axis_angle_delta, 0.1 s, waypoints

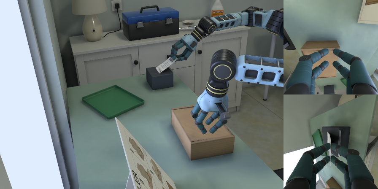R 489 -441 133, 77 -2 -64, -64 2 -77, 0, tips 19 -6 130, 19 5 130, -19 4 130, -19 -8 130. L 612 176 141, 8 -21 -97, 99 -6 9, 9, tips 19 13 131, 19 -13 131, -19 -13 131, -19 13 131. Base. Camera 968 875 661, -20 -87 -46, -97 25 -6

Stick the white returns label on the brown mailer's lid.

right position: 1.0 3.9 5.0; rotation: -0.31 0.13 0.94 0.1; thumb: 0.0 0.9 -0.4; index: 0.0 -1.1 -0.6; middle: 0.0 -1.0 -0.5; ring: 0.0 1.0 -0.5
left position: 0.1 0.0 -0.1; rotation: 0.72 0.66 0.21 0.3; gripper: 1.0; thumb: 0.0 0.0 0.0; index: 0.0 0.0 -0.1; middle: 0.0 0.0 -0.1; ring: 0.0 0.0 0.0
base: 0.0 0.0 0.0
